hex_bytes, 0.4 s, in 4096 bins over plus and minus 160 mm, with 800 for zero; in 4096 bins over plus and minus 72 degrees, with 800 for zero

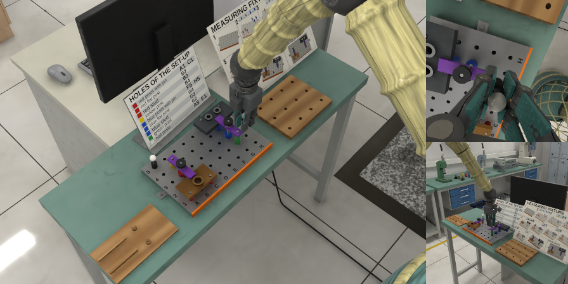R 65 1083 911, 0 100 0, 71 0 -70, 13. Camera 1212, -2 79 61, 100 3 0

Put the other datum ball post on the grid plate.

4348E8923800800800FFF
